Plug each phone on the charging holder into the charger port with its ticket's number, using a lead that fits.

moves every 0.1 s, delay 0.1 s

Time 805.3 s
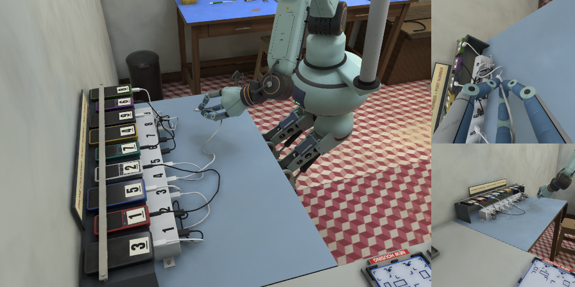C543 R485649453419552527549586484000t500486649i505503648m497503648e554551489

R500495489501484504500
R499495489501484504500
R499495489500484504500
R499495490500485504500
R499497493500490503500
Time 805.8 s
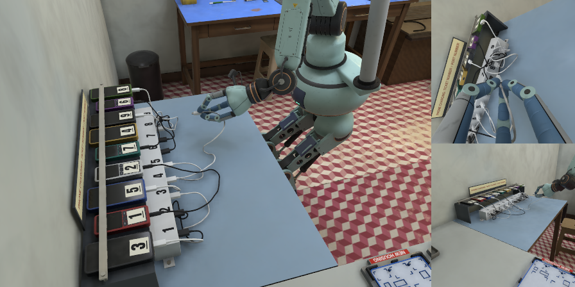C543 R485646446411545501545589499000t500486649i505503648m496503648e556547492

hold
hold
hold
hold
R494494492500499501500
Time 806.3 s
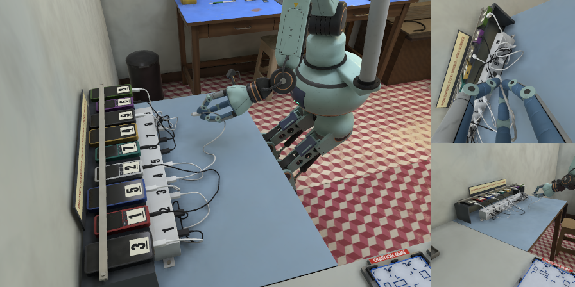C543 R485646445410543496543590502001t500486649i505502648m496503648e556547493

R488489484500498502500
R486488481500498503500
R485489482500498503500
R484489482500498503500
R483490482500498503500
